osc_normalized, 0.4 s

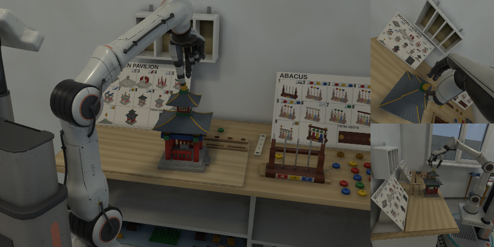R 555 12 341, 12 -4 -99, 92 37 10, 45, tips 21 34 177, 34 99 178, 9 100 178, -14 57 93, -31 56 83. Base. Camera -636 -694 751, 79 46 -39, 51 -86 1

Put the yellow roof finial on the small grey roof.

[-0.134, -0.003, 0.358, 0.000, 0.000, 0.000, -0.42, 0.002, -0.140, 0.001, 0.000, 0.137, 0.001, 0.000, 0.139, 0.001, 0.001, -0.001, 0.006, 0.000, 0.000, 0.000, 0.000, 0.000, 0.000]
